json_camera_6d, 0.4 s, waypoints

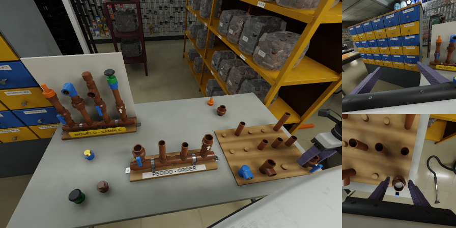R 566 189 603, 0 71 71, 99 -10 11, 66. L -584 229 284, -57 -41 71, 81 -41 41, 128. Base. Head -24 45. Camera 607, 0 -71 -71
{"right": {"position": [0.566, 0.189, 0.603], "rotation": [-0.149, -0.699, 0.699, 0.989, -0.103, 0.108], "gripper": 0.066}, "left": {"position": [-0.584, 0.229, 0.284], "rotation": [-0.124, -0.811, -0.571, 0.812, -0.414, 0.412], "gripper": 0.128}, "base": [0.000, 0.000, 0.000], "head": [-0.417, 0.786]}

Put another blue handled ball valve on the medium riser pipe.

{"right": {"position": [0.566, 0.193, 0.606], "rotation": [-0.145, -0.700, 0.700, 0.989, -0.105, 0.100], "gripper": 0.026}, "left": {"position": [-0.584, 0.230, 0.284], "rotation": [-0.125, -0.811, -0.571, 0.811, -0.415, 0.412], "gripper": 0.128}, "base": [0.000, 0.000, 0.000], "head": [-0.415, 0.785]}
